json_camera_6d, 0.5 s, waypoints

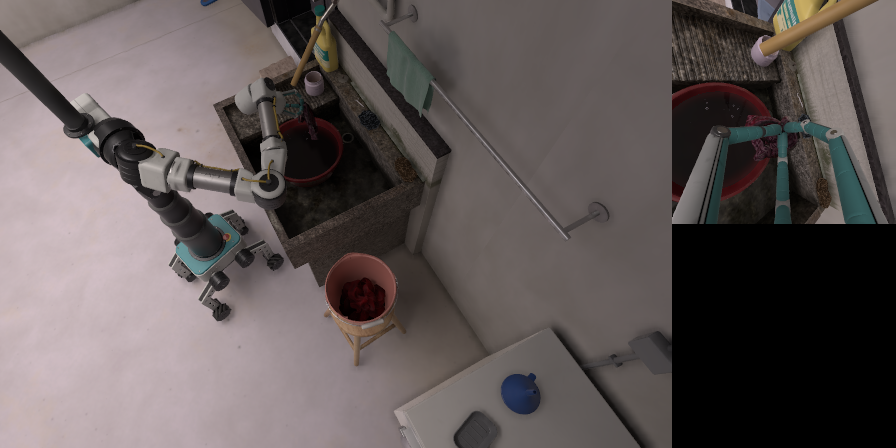R -137 -467 1577, 52 -18 83, 85 10 -51, 2, tips 0 -11 196, 8 1 199, -4 -1 199. Base. Camera 2230, -9 -42 -90
{"arm": {"position": [-0.137, -0.467, 1.577], "rotation": [-0.005, -0.979, -0.206, 0.854, 0.103, -0.510], "gripper": 0.002, "thumb": [0.000, -0.011, 0.196], "index": [0.008, 0.001, 0.199], "middle": [-0.004, -0.001, 0.199]}, "base": [0.000, 0.000, 0.000]}

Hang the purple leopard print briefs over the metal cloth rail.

{"arm": {"position": [-0.137, -0.467, 1.577], "rotation": [-0.006, -0.978, -0.207, 0.854, 0.103, -0.511], "gripper": 0.068, "thumb": [0.000, 0.021, 0.181], "index": [-0.043, -0.025, 0.166], "middle": [0.045, -0.025, 0.165]}, "base": [0.000, 0.000, 0.000]}
